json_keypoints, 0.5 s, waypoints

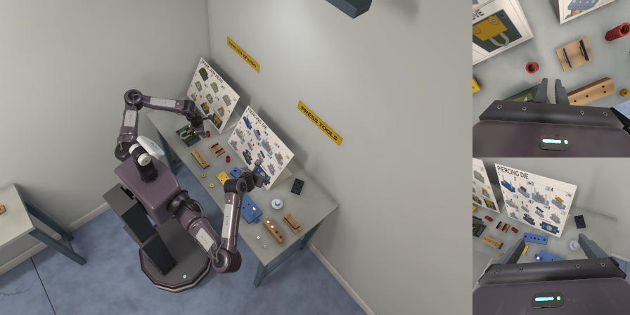R 437 -311 1208, 65 20 -73, 29 -96 0, 110. L 533 192 943, 18 -14 -97, -62 -79 -1, 15. Base. Camera -188 -745 2591, 38 35 -85, 69 -72 1
{"right": {"points": [359.2, -335.1, 1296.1, 418.2, -248.8, 1208.4, 456.1, -373.2, 1207.8]}, "left": {"points": [510.9, 208.3, 1059.6, 521.9, 178.3, 942.6, 543.4, 205.8, 942.8]}, "base": [0.0, 0.0, 0.000]}

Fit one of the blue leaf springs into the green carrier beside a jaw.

{"right": {"points": [359.5, -336.4, 1295.6, 418.7, -250.2, 1207.9, 456.5, -374.6, 1207.5]}, "left": {"points": [506.8, 135.1, 1035.8, 542.0, 110.6, 922.4, 548.1, 144.9, 922.3]}}
